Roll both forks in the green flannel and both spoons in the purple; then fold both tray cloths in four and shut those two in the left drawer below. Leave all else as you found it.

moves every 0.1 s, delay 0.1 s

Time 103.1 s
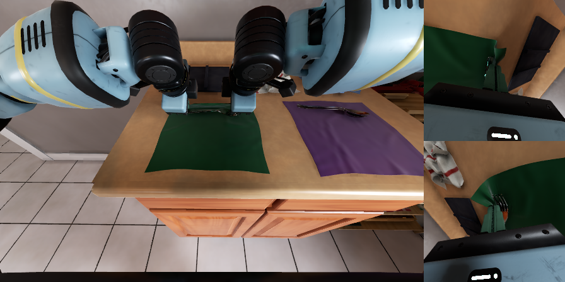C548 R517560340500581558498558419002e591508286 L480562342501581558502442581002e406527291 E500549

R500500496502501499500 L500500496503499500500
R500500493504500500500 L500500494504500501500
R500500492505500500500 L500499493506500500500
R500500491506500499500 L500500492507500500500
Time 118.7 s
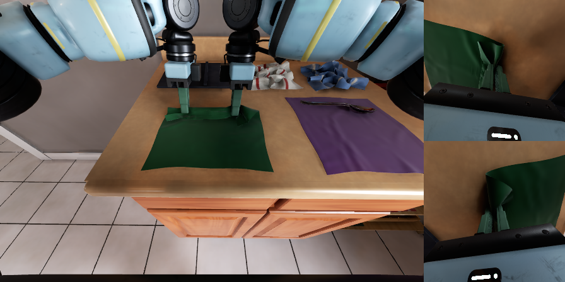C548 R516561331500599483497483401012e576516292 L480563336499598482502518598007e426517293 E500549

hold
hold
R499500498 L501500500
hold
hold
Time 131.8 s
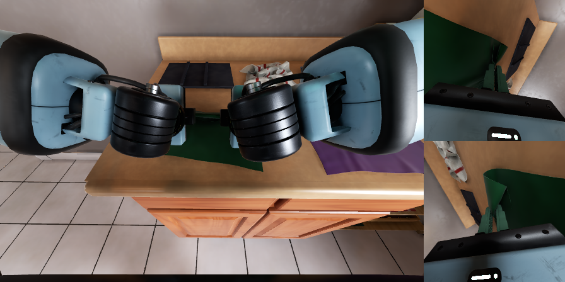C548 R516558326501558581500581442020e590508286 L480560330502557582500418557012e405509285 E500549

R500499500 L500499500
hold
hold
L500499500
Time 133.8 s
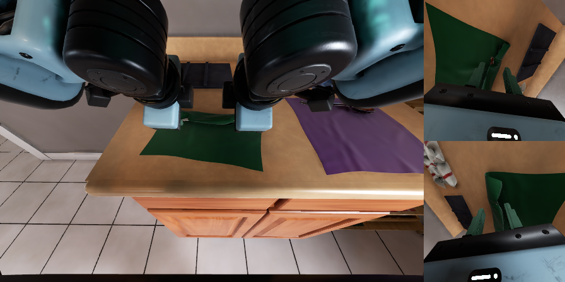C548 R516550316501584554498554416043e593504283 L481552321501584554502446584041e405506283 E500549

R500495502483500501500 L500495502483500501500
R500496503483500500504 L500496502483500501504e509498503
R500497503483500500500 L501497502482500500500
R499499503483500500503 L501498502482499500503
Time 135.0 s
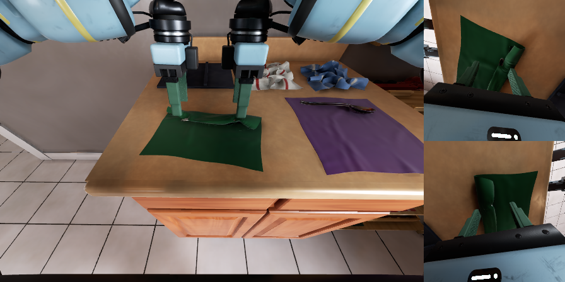C548 R516550321500598478498478402065e579513291 L481551325500598478502522598065e422511291 E500549

R500502502488500500500 L500501503488500500500
R500500502493500500500e491499501 L500500503493499500500
R500500501497500500500
hold
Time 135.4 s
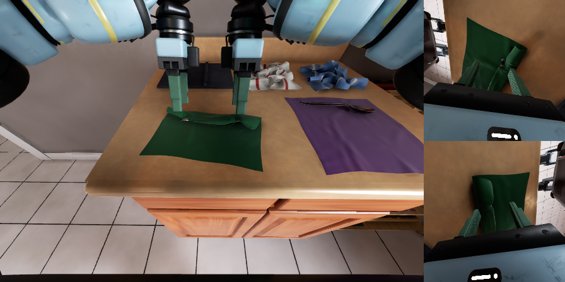C548 R516550321500594466498466406065e575513292 L481552326500594466502534594065e427512292 E500549

L500500499500500500500
L500500500
R500500500500501500497 L500500500500501500497
R500500495502501500500 L498501496502501500500
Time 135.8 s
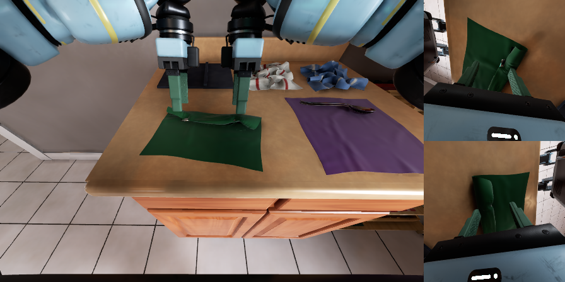C548 R516550321499594466497466406062e575513292 L481552326500594466502534594062e427512292 E500549

R500501489504502500495 L496501491504502500495
R500501483507504499500e520493493 L493501486507504500500
R500501479509506499495e522489491 L492502482509506499495
R501502476511507499500e523489490 L490503479511507499500
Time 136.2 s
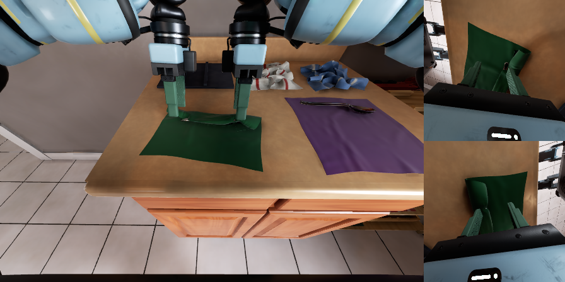C548 R516551315499597476492476403052e582510289 L478553320498597475508525597052e418511290 E500549

R501503475511507499495e522489489 L490503479511507499495
R501504475510506499500 L491504480510506499500
R501506476509504499495 L492507481509505499495e478494489
R500509479508502499500 L493510482507503499500e482497491
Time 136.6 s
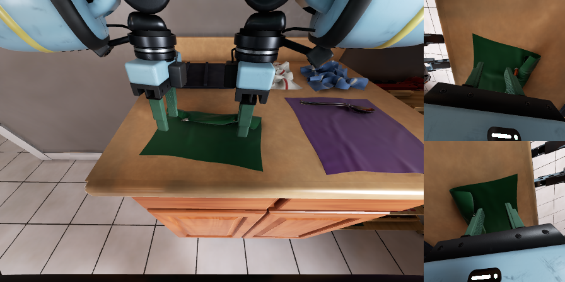C548 R516553304499600492483492402042e590506285 L475554311498600491517509598042e407509285 E500549

R500511481506501499495 L495511483506501499495
R501513484504500500500 L496513486505500499500
R501513487503500500495 L497513489504500499495
R501513492 L498513493
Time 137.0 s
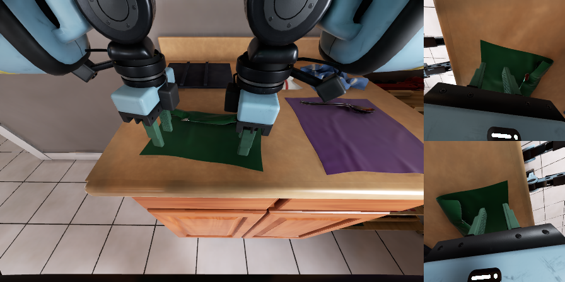C548 R517558297499600500482500402032e593506284 L473559305500600500518500598032e401510283 E500549

R500512495501500500497 L499512496500500500497
R500509498500500500500 L499509498
R500506499 L499507499
hold
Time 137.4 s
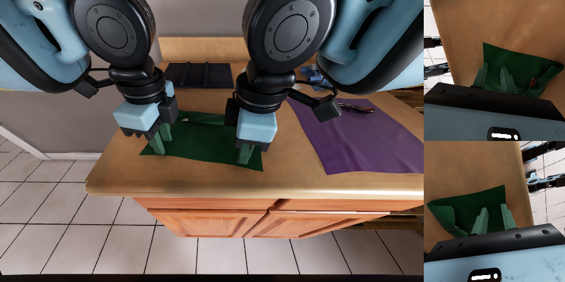C548 R517562295500600500482500402029e594508284 L473564304500600500518500598029e400512283 E500549

R500501500
hold
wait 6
R500501500 L500501500
R500502500 L500502500
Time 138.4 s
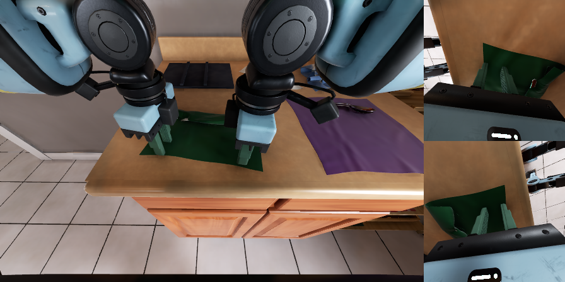C548 R517562295499600500482500402029e594508284 L473564304500600500518500598029e400512283 E500549

R500503500 L500503500
R500504500
R500504500
R500503500
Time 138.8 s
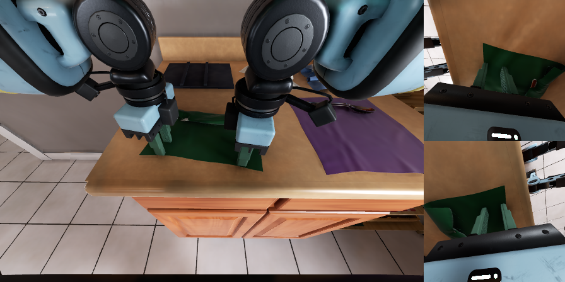C548 R517563295499600500482500402029e594509285 L473564304500600500518500598029e400512283 E500549

R500503500
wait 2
R500503501500500500495 L500503501500500500495
hold
R500503502500500499490 L501503502500500500490
R500503503500500499496 L501503503500500500496
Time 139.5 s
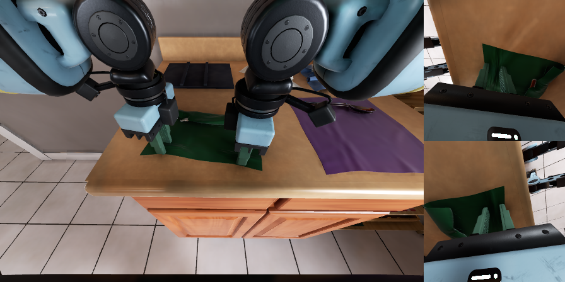C548 R517563296500600500482500402018e593509285 L473564304500600500518500598018e400512283 E500549

R501503503500500500497 L500503503500500501497
R501503503
R501503503500500500496 L500503502500500500492
L500503503
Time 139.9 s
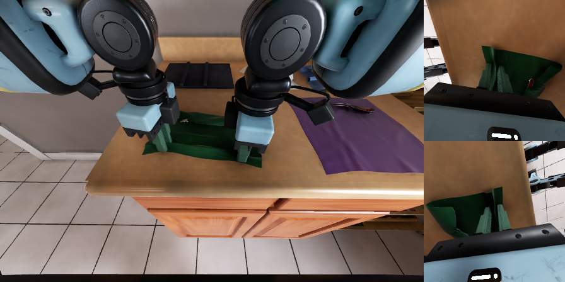C548 R517563297500600500482500402012e594509285 L473564305500600500518500598012e400512284 E500549

R500504502500500500497 L500504503500500500497
R501504503 L500503503
R501503503500500500497 L500503503500500500497
R501503503 L500503503
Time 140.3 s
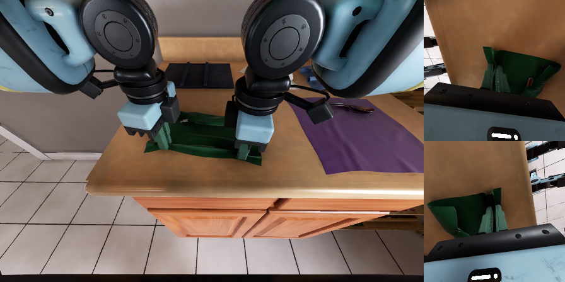C548 R517563297499600500482500402002e594509285 L473564306500600500518500598002e400512284 E500549

R500503503 L500503503
R501503503 L500503503500500501500
hold
L500504502
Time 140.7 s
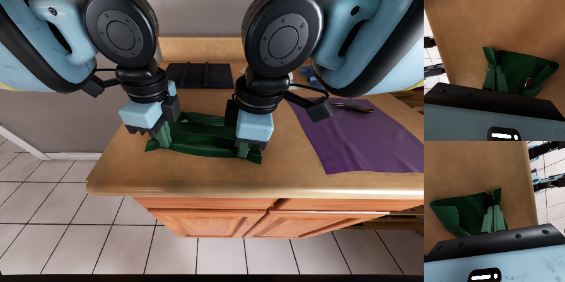C548 R517563298499600500482500402002e594509285 L473564306500600500518500598002e401513284 E500549

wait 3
R500500503 L500501502500500500500
R500496504500500499500 L501498504
R500490505 L502493505
R500486506 L502488506
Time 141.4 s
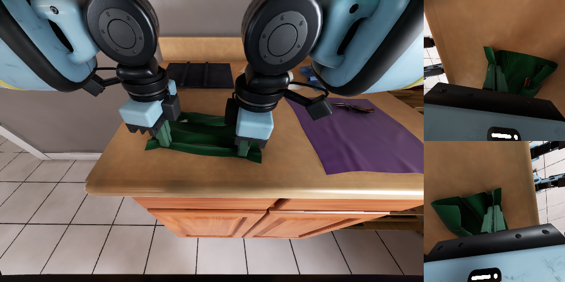C548 R517562299500600500482500402002e593508285 L473563307500600500518501598002e402512284 E500549

R501485508499500500500 L503486508499500500500
R502486510497500500500 L503487510497500500500
R502487512497500500500 L503488513496500501500
R502488513497500501500 L503488514497500501500
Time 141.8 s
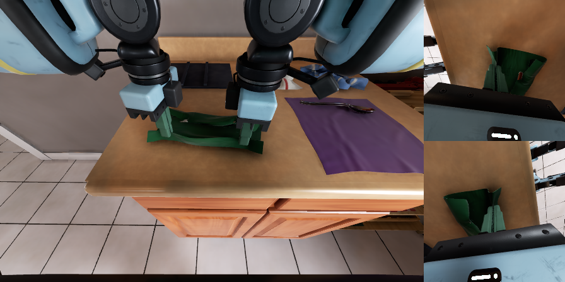C548 R518556303500600497482497402002e592507285 L474558311500600497518503598002e405511285 E500549

R502489514496500501500 L503489514497500500500
R502491515496500501500 L503491515496500501500
R502494516496500501500e495499502 L503493516495500501500e517497505
R504496517496500500500 L504495517495500501500e517497505
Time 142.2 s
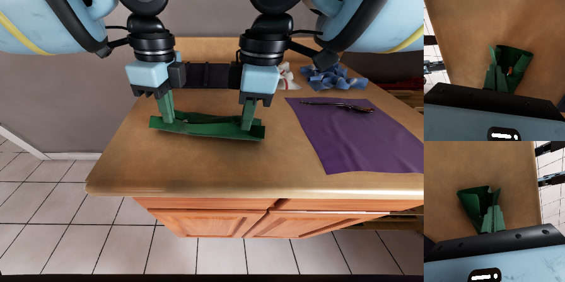C548 R518551309499600492482491402002e590508286 L476553318498600491518509598002e411510287 E500549

R504496517496500500500 L504496518496500501500
R503498516495500501500 L504498518496500501500
R503500517495500501500 L503500518496500501500
R503502517496500501500 L504501518496500501500
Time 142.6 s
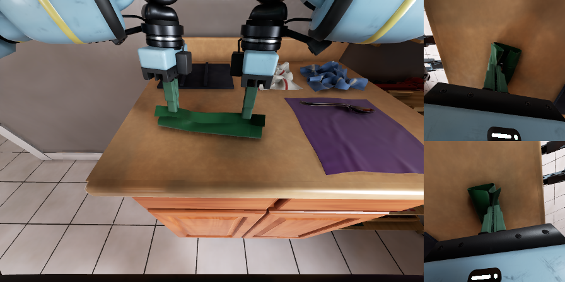C548 R520550316498599484482484403002e587510288 L477552325497599484518516597002e419511290 E500549

R503504517497500501500 L504503518497500500500
R503505517497500500500 L504505517497500500500
R503507516497500500500 L503506517497500501500
R502509516498500501500 L503507517497500501500
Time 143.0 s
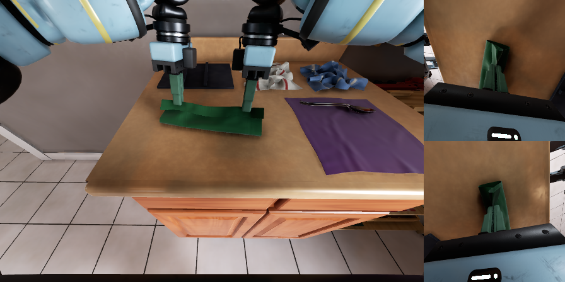C548 R521552324497598479483479404002e584513290 L478554333496598479518522596002e428513293 E500549

R503509515498500501500 L504509516
R503510514498500500500 L504511514499500500500
R502512512 L502511513499500500500
R502512511 L502511512
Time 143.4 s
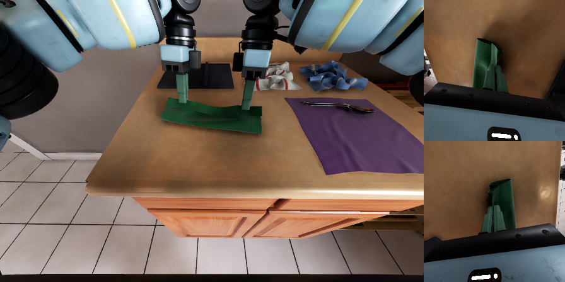C548 R522556330496597476483475405002e580516292 L479558340496597476518525595002e436517294 E500549

R502510509499500500500 L502509509499500500500
R501507506e496502501 L502507506
R500504503e498499500 L501504503
L500501501
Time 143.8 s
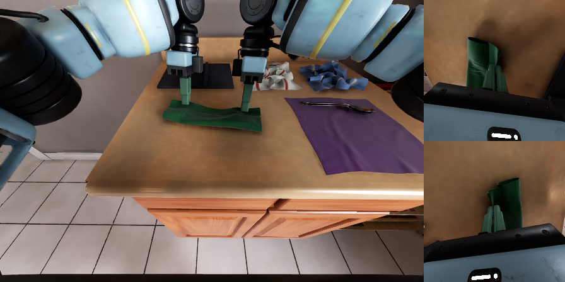C548 R523560333496597474483474405002e579517292 L480562343495596474518526595002e440519295 E500549

hold
hold
hold
R500500499502500500500 L500501500502500500500
